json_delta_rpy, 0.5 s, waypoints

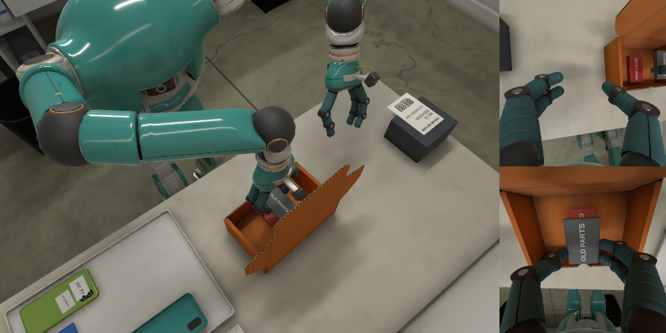R 572 -5 104, 4 0 -100, 1 -100 0, 43, tips 0 -30 145, 12 31 146, -12 31 146. L 550 220 137, 42 -26 -87, -11 -97 23, 56, tips 0 37 145, 12 -36 147, -12 -36 147. Base. Camera 814 -232 794, -42 29 -86, 64 77 -5

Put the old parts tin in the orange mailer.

{"right": {"position": {"x": -0.2, "y": -0.2, "z": -65.0}, "rotation": {"roll": 0.0, "pitch": -0.1, "yaw": 0.0}, "grip": 0.23, "thumb": {"thumb_x": 0.0, "thumb_y": 11.1, "thumb_z": -3.1}, "index": {"index_x": 0.0, "index_y": -8.7, "index_z": -1.8}, "middle": {"middle_x": 0.0, "middle_y": -7.8, "middle_z": -1.6}}, "left": {"position": {"x": -0.1, "y": 0.3, "z": -0.5}, "thumb": {"thumb_x": 0.0, "thumb_y": 0.4, "thumb_z": 0.3}, "index": {"index_x": 0.0, "index_y": -0.3, "index_z": 0.0}, "middle": {"middle_x": 0.0, "middle_y": -0.3, "middle_z": 0.0}}, "base": {"forward": 0.0, "left": 0.2, "turn_left": 0.0}}
